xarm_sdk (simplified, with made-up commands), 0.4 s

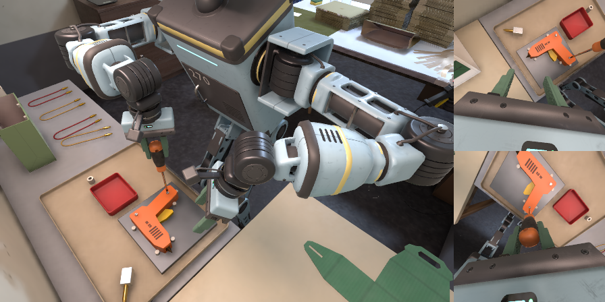R 395 103 228, 0 1 -100, 82 -58 0, 32. L 427 304 203, 36 -35 -87, -71 -71 -1, 60. Base. Camera 606 555 712, -50 -49 -71, -70 71 1
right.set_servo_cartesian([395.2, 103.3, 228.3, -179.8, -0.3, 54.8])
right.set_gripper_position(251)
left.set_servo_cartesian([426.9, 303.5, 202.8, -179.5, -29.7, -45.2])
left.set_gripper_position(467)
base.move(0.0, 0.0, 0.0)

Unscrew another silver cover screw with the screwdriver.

right.set_servo_cartesian([396.4, 102.6, 231.7, -179.6, 0.3, -0.4])
right.set_gripper_position(6)
left.set_servo_cartesian([427.0, 303.6, 202.5, -179.5, -29.7, -45.2])
base.move(-0.1, -0.1, 0.0)
